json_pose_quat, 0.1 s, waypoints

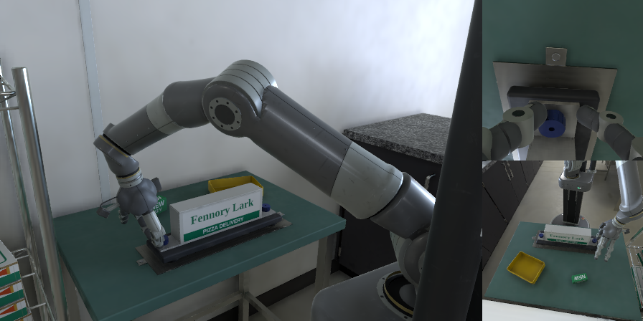R 632 310 60, 4 -25 -97, 99 15 0, 30, tips 0 -28 176, 30 125 157, 0 25 178, -30 125 157. Camera -266 528 591, 83 -45 -33, -47 -88 1
{"arm": {"position": [0.632, 0.310, 0.060], "rotation": [0.099, 0.646, 0.752, -0.083], "gripper": 0.030, "thumb": [0.000, -0.028, 0.176], "index": [0.030, 0.125, 0.157], "middle": [0.000, 0.025, 0.178], "ring": [-0.030, 0.125, 0.157]}}

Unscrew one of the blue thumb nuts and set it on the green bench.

{"arm": {"position": [0.632, 0.302, 0.061], "rotation": [0.099, 0.643, 0.755, -0.081], "index": [0.030, 0.124, 0.158], "middle": [0.000, 0.026, 0.178], "ring": [-0.030, 0.124, 0.158]}}
